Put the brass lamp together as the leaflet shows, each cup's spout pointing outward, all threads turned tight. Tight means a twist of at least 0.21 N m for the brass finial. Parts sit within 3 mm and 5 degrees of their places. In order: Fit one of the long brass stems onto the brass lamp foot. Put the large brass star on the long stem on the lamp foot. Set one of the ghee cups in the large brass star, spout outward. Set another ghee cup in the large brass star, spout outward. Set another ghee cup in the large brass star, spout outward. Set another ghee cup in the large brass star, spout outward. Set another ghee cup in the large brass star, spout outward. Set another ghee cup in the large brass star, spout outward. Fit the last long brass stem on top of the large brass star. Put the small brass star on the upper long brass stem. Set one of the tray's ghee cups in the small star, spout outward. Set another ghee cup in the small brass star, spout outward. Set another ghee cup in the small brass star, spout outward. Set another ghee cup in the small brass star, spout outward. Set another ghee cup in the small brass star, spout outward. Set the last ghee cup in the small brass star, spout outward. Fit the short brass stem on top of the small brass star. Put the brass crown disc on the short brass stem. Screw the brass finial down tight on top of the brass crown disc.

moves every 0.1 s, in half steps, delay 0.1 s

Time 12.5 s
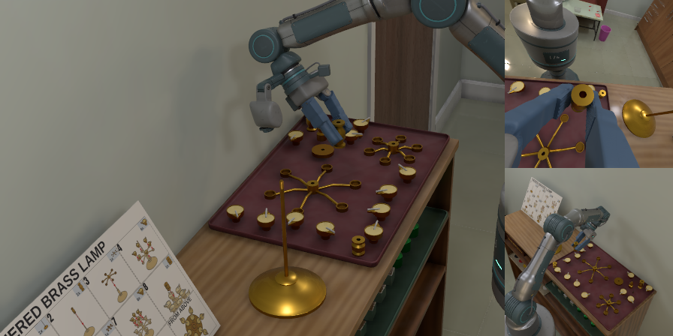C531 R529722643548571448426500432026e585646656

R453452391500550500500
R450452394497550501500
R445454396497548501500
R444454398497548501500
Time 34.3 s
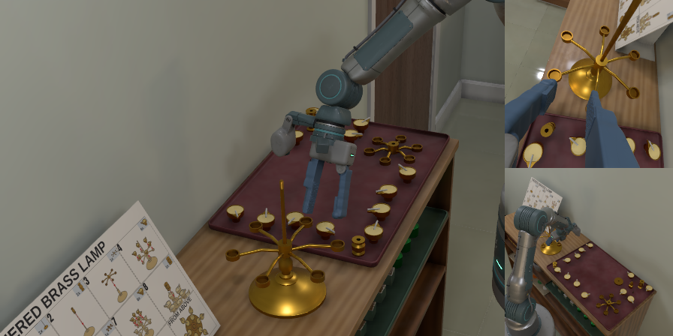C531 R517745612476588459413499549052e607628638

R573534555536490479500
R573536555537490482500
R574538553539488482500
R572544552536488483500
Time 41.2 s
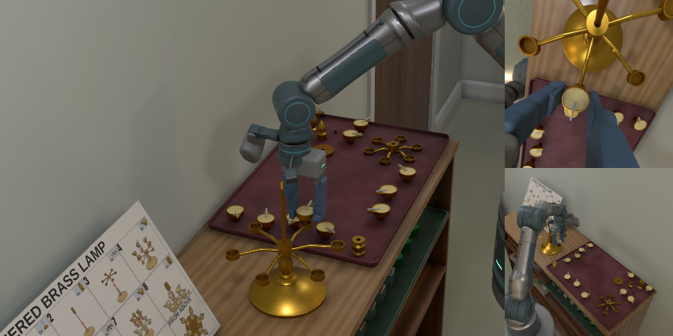C531 R507750617500600501411499545040e590640628

R503502503
hold
hold
R502496501500500500500
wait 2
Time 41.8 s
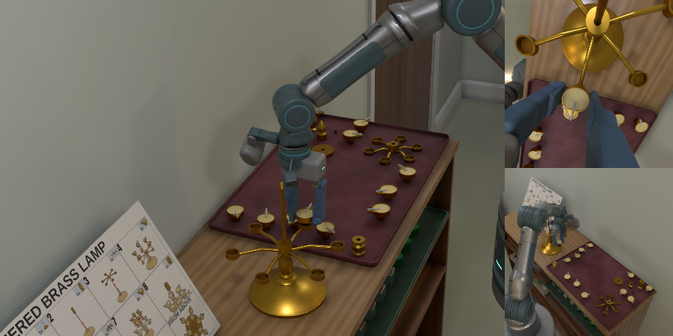C531 R507750617500600501411499545040e590641628

hold
R503498503500500500511
hold
hold
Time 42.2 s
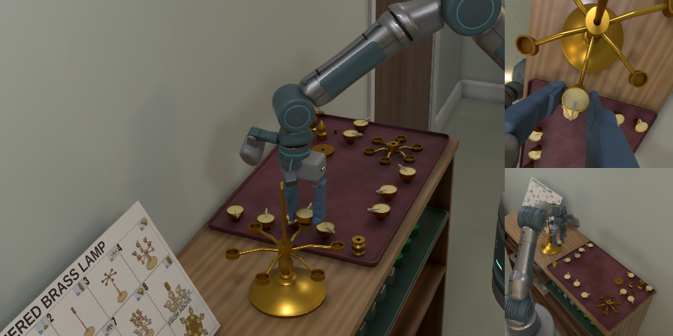C531 R507750617500600501411499545041e590641628

hold
R502498501
hold
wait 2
R499474502
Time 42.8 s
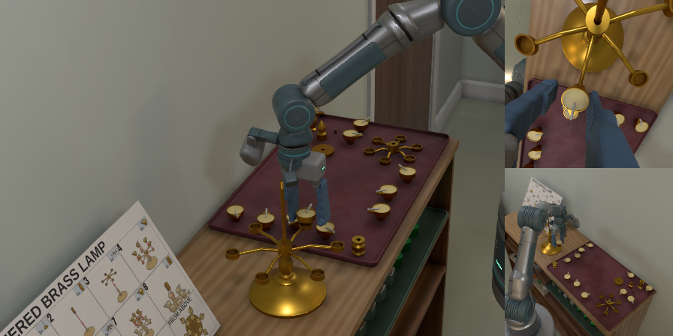C531 R507751617500600501411499545051e590641628

R497450508
R494438532
R492448563500502500500
R487474591
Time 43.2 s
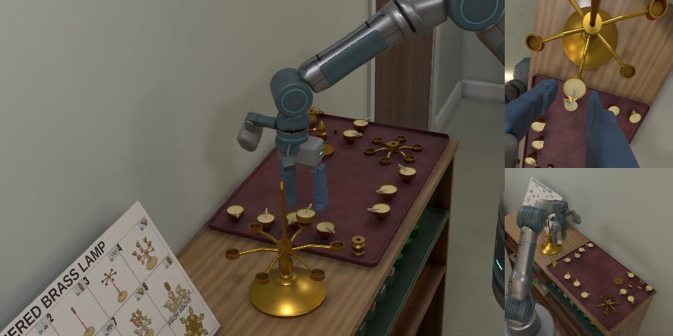C531 R505741623500600501411499545051e592638631

R485502603498502499500
R488534602498502499500
R489556592500502500500
R491578569
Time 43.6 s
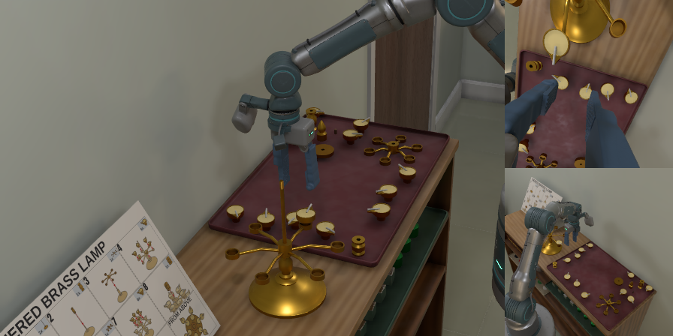C531 R502746643500600500412500547051e588641640

R496588545502502501500
R501578522
R502554507
R502526501
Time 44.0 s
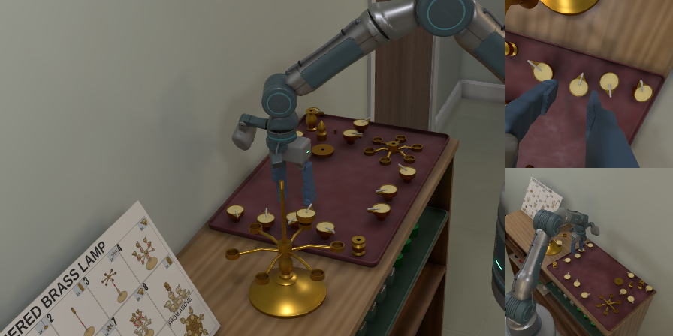C531 R501763650500600500412500547051e582647643

hold
hold
hold
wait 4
R502516501
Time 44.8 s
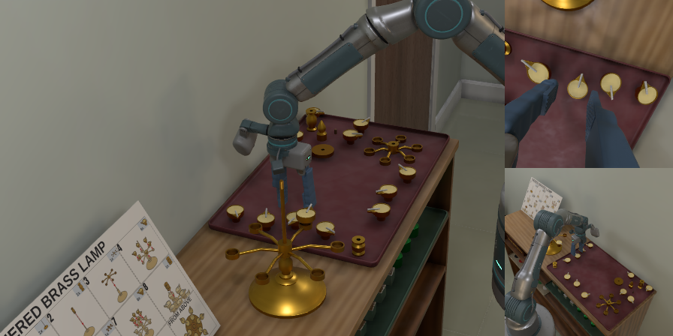C531 R501763650500600501412500547051e582648643

R499534502498500499500
R499546502
R500542500
R507532498
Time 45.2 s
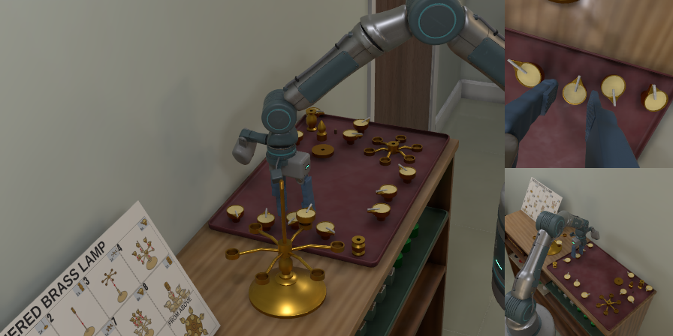C531 R501772650501600500412501547051e578652644

R510518497
R507508498
hold
R503498499
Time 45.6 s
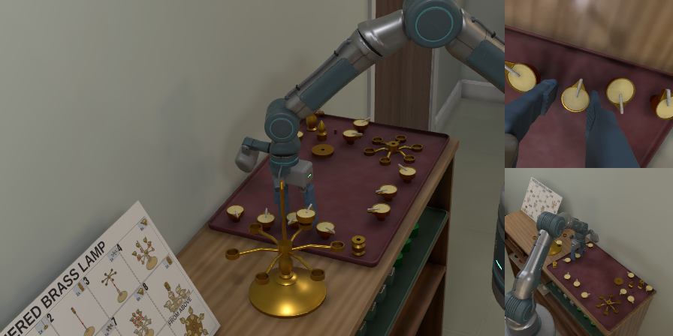C531 R502775650501600500412501547051e578652644

R503496499500502500460
R503496499500502500460
R502498501500500500460
R502498501500500500460
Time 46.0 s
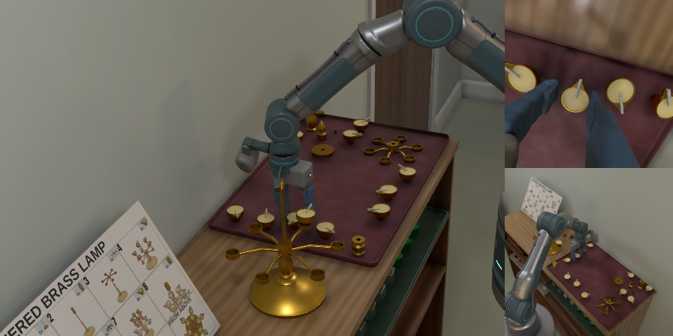C531 R502774649501600500412501548040e578652644

R502498501500500500490
R502498501499500502490
R502498501501500503490
hold
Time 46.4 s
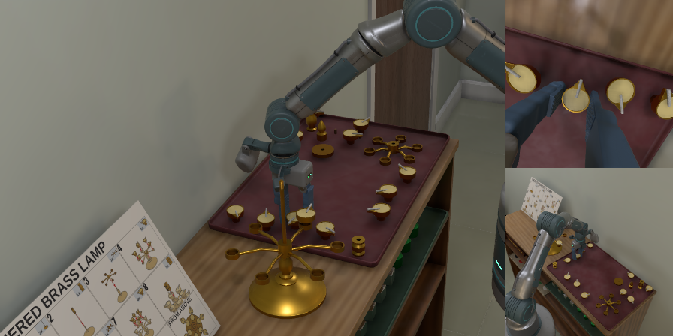C531 R502774650500600500412500548040e578652644

hold
hold
hold
R501470498
R500438496
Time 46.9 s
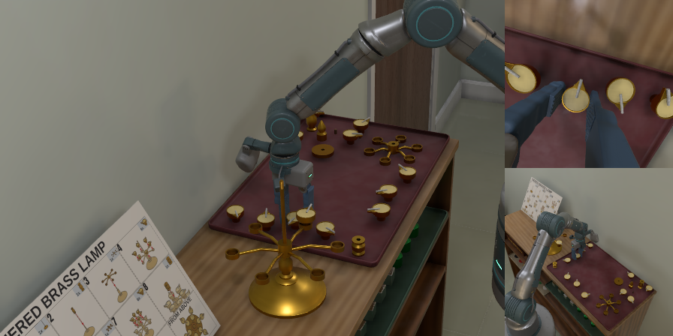C531 R502774650500600500412500548040e578651643

R493406485500498500500
R487396472
R475400452
R468414437
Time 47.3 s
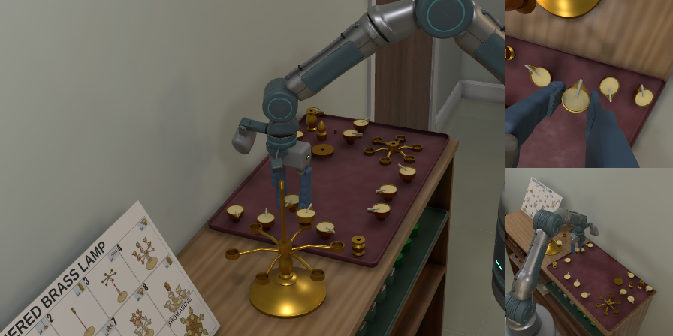C531 R500756646500600500412500547040e584646640

R458432423
R454448412498498499500
R449462407
R449472402500498500500
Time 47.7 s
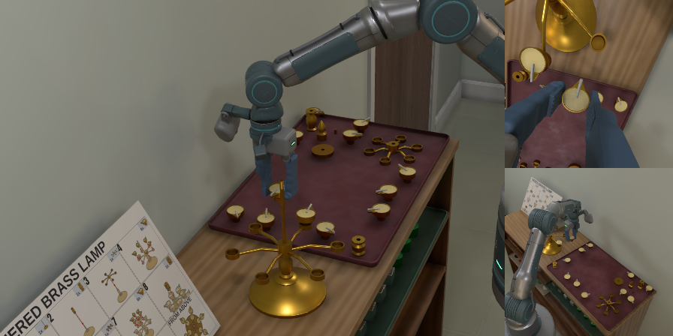C531 R490743629501600500412501547040e580650633

R451478401499498502500
R455480398
R464480397497498501500
R473482394
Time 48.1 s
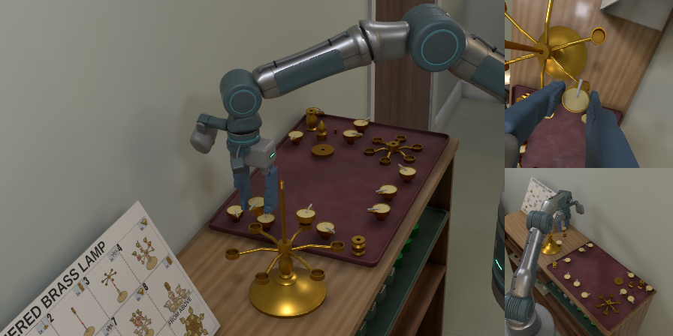C531 R480739609500600500411500546040e572662623

R495482394500498500500
R517484396500498500500
R545490408
R560502424497498501500
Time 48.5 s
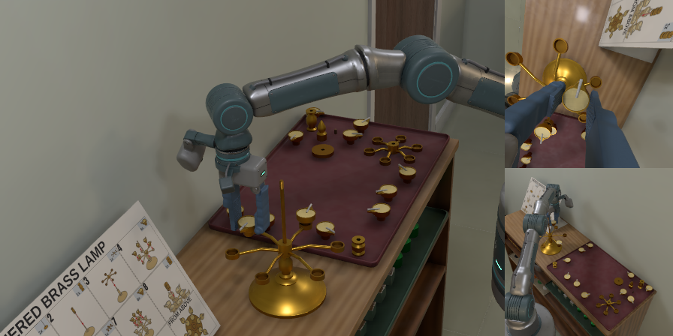C531 R479736587501600501411500545040e572666612

R552516451
R531526473
R512522492
hold
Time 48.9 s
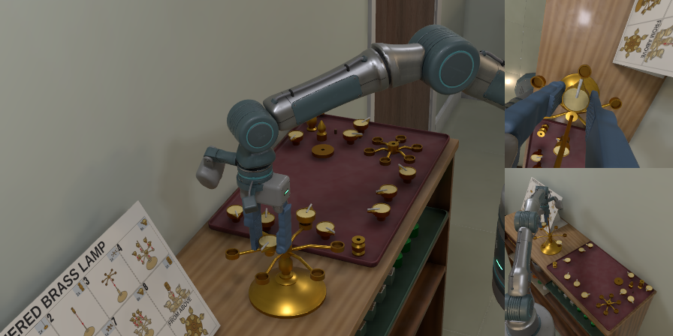C531 R488740577500600500410500544040e576661609

hold
hold
hold
hold
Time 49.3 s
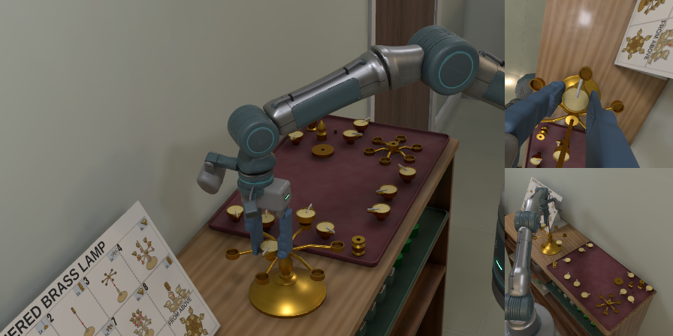C531 R488741577500600500410500544040e576661609

R503496503
hold
hold
R503496503
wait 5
R495502485
R485510471
R481516465
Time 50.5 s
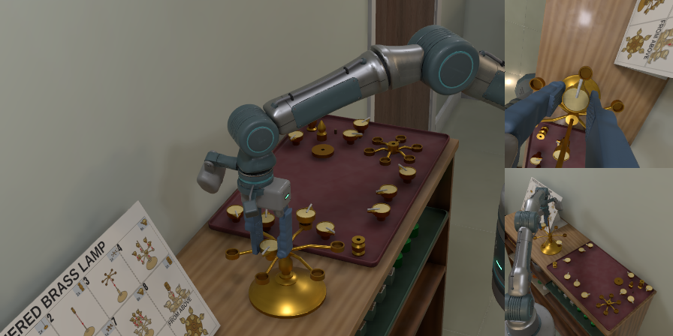C531 R487741575500600500410500544040e574664607

R483514472500502500500
R491512484
R498512493
R503514499
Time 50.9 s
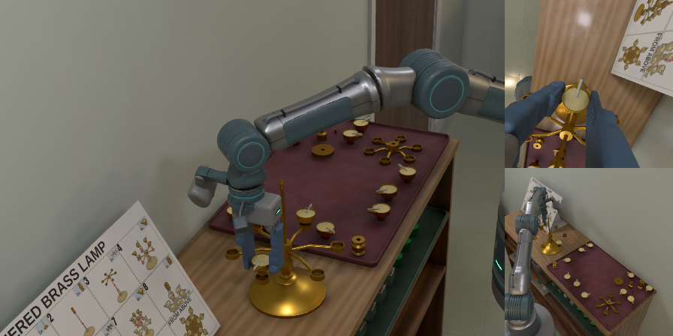C531 R483745570501600500411500545040e571671605

R504516501
R503516503
R503512503
hold
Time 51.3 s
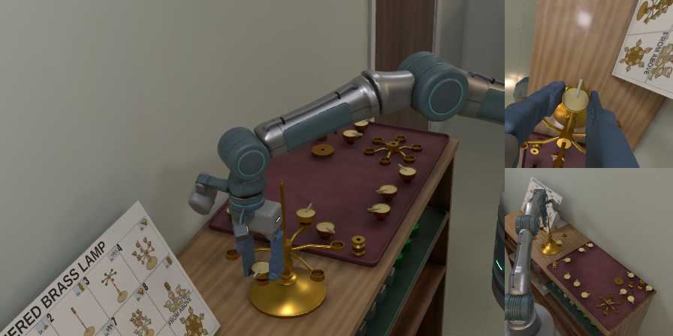C531 R483749570500600500411500545040e571672604

R504500501
hold
hold
R504498501500500500511
hold
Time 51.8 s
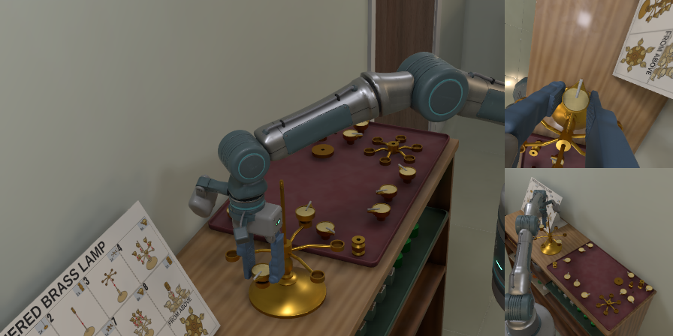C531 R483749570501600500411501545040e571672604

hold
hold
hold
hold
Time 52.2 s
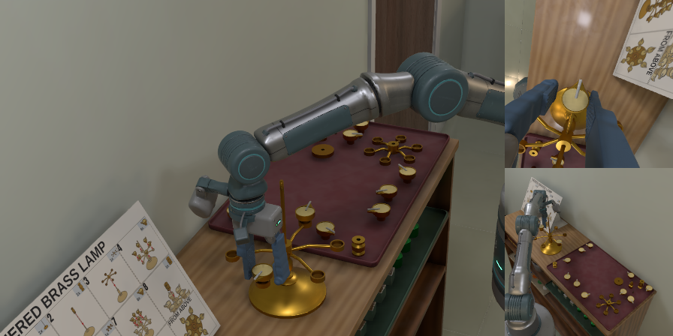C531 R483749570501600500411501545051e571672604

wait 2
R499474504
R497448508499498502496
R506424519499496502500
R517418534500492500500
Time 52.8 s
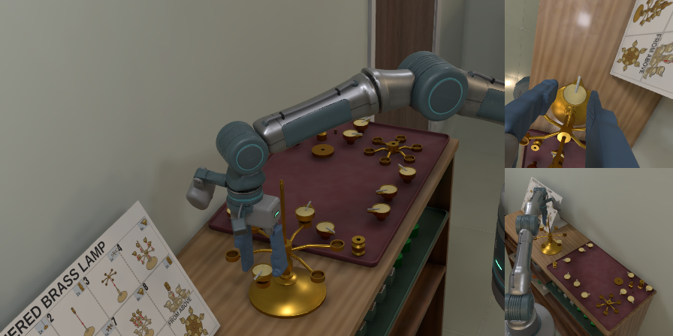C531 R483739572500600500410500543047e572669605

R531432561503484499500
R541456586503478499500
R547480603503474499500
R550494608503472499500
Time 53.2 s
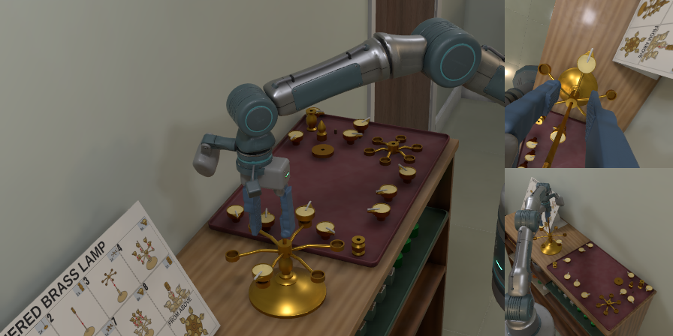C531 R490731587500600501405500530047e580653614

R544504610504470500500
R539506613504470500500
R536508616504470500500
R533508617504472500500
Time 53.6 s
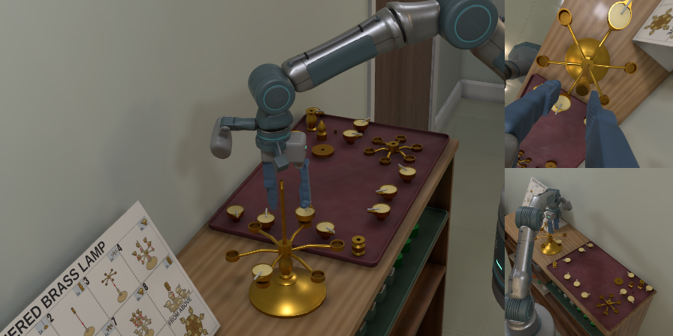C531 R498733609500600503400500509047e588642625

R530508616504472500500
R525508616504470500500
R523508617504470500500
R520508618504470500500
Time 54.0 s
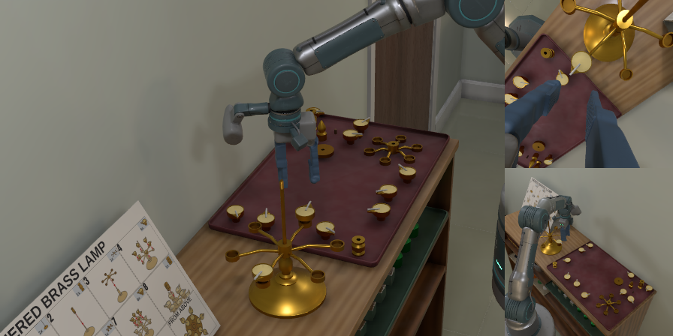C531 R504736636499600505401500485047e593637634

R518506618504472501500
R518508618504472501500
R518508618504470501500
R516508617506470502500
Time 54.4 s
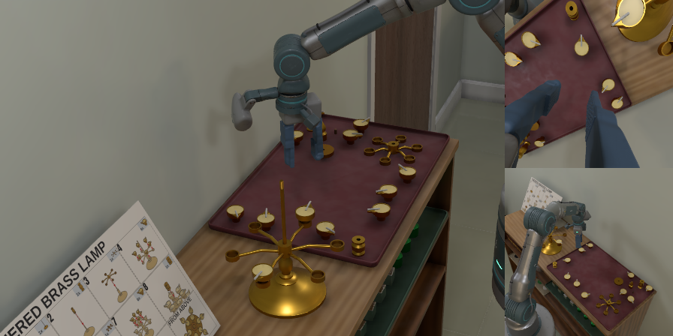C531 R507738657497600506406499467047e596635644

R518508618506470502500
R517508615504472501500
R517508615504472501500
R517508615504470501500
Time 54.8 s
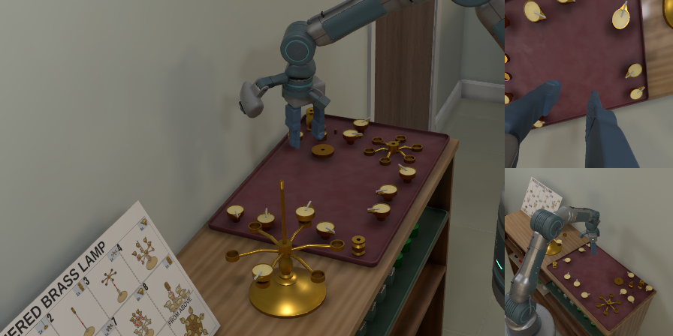C531 R511740681495600507415499448047e597636653

R517506615506470502500
R516506617506470502500
R517508615504472501500
R517510615504472501500
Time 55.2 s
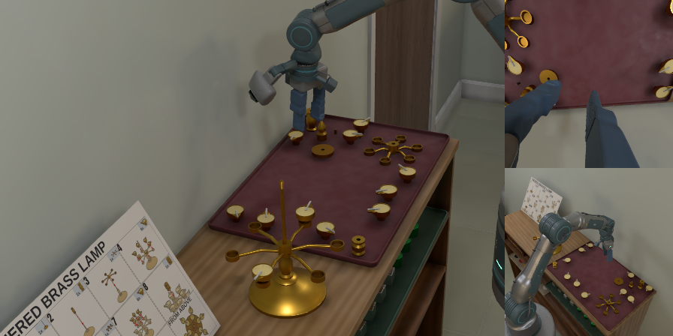C531 R514742708492599507430499429047e598638664

R517508615503470503500
R518508613503470503500
R517506615505470504500
R516508613505470504500
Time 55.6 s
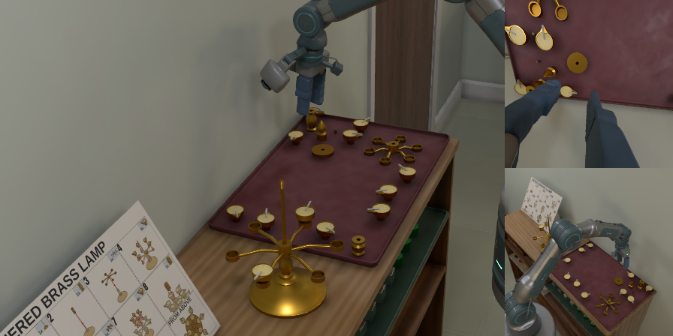C531 R517744729488599507444499417047e598643676

R516510613503470503500
R518512613504472501500
R518518613504472501500
R517524609503472503500
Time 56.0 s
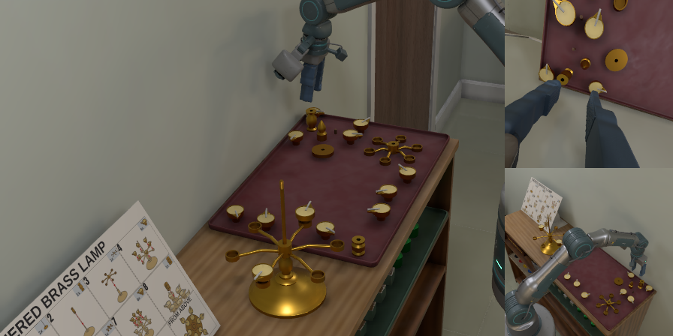C531 R520747753486599505463499407047e597652689

R516538602503474503500
R512550588503478503500
R509552557501484503500
R507544528502492501500
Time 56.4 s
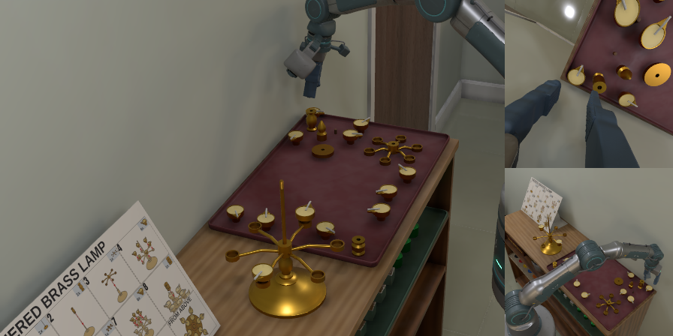C531 R523759771483599502480499402047e596666702

R502524505
hold
hold
R503496499
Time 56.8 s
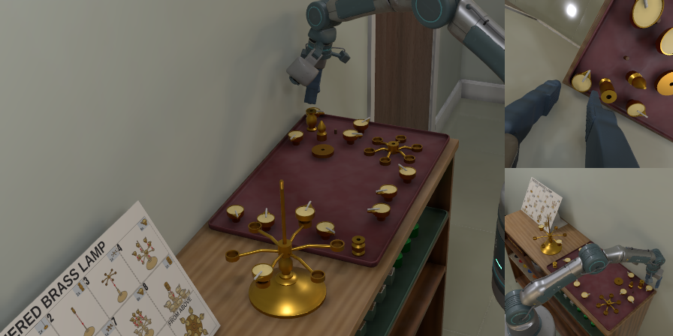C531 R523761772483598503480500402047e595667703

hold
hold
R501496496
R500496494
hold
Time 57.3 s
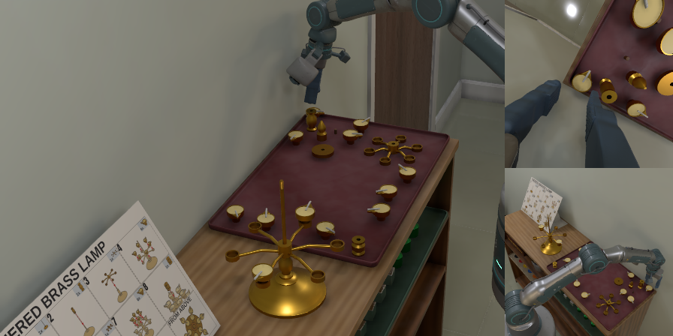C531 R523761772483598503480500402047e595667703

hold
R503498497
hold
hold
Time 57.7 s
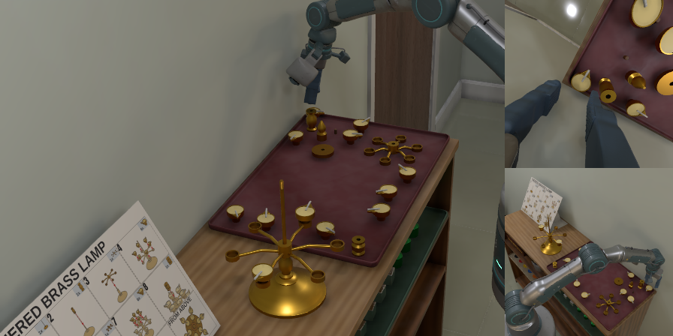C531 R523761771483598503480500402047e595667702

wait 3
R504514495500502500500
R504532495
R503548492500504500500
R501550496
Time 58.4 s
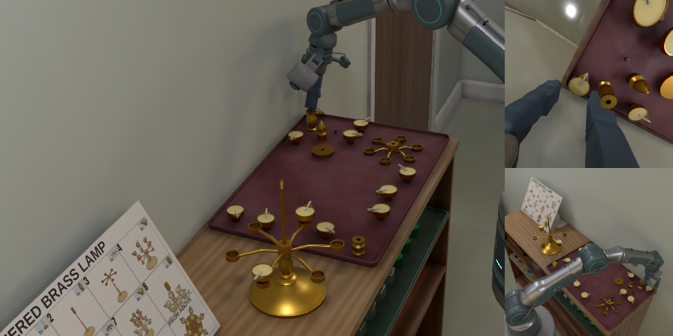C531 R523768771483599503478500402047e594669703

R503544497
R504532501
R504516501
hold
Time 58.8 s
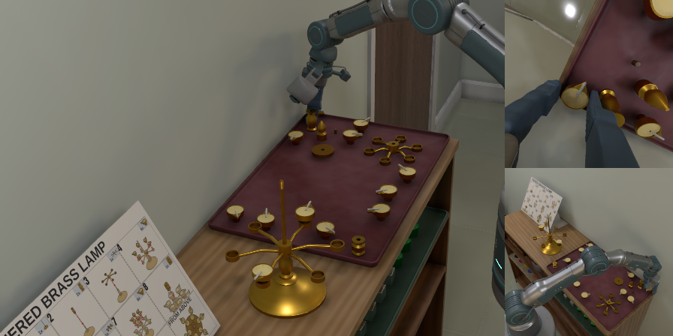C531 R523775771483599504478500403047e593672705

hold
R501494496502500501460
R501496498502500501460
R501496498500500500460
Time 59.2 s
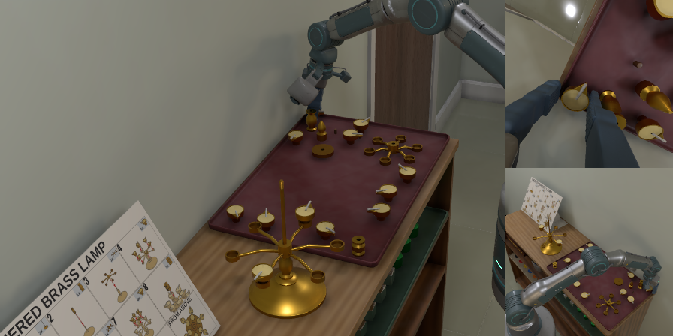C531 R523775771483598504478500403041e593672704

hold
R503496497500500500490
R503496497500500500490
R503496497500500500490
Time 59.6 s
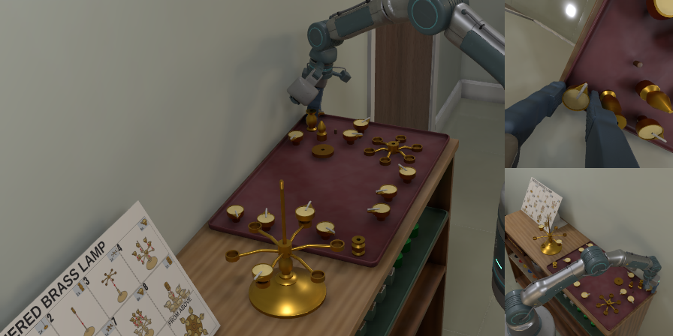C531 R523774771483599504478500403039e593672704

hold
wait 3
R501468498
R501436496
R502402494
